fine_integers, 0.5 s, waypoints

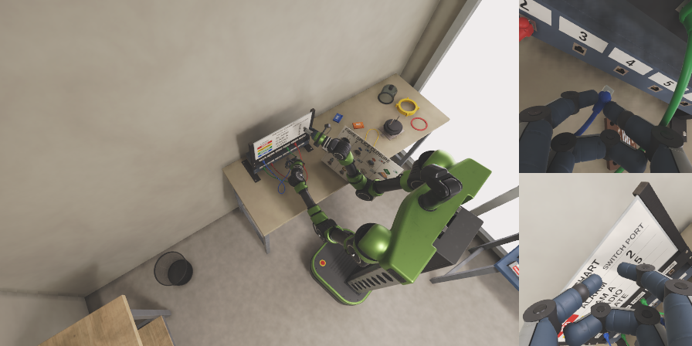R 675 -131 1271, 87 -24 -42, -47 -60 -64, 0, tips 0 -12 146, 12 21 146, -12 -22 98. L 721 -70 928, 66 -25 -71, -1 -94 33, 0, tips 0 6 144, 12 -16 146, -12 22 97. Base. Camera 189 652 2552, 34 -29 -89, -71 -70 -5
67494,-13098,127149,-21055,12279,-14964,0,0,-1227,14581,1151,2081,14637,-1152,-2167,9763,72135,-6981,92768,26400,1532,9908,0,0,621,14378,1151,-1584,14584,-1152,2157,9722,0,0,0

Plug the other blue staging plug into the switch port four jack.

67483,-13119,127151,-21058,12270,-14968,0,0,-1220,14584,1152,2092,14631,-1152,-2201,9676,73769,-9262,91866,26532,1434,9796,0,0,-854,13629,1151,564,13678,-1152,2156,9696,-3,-25,-5
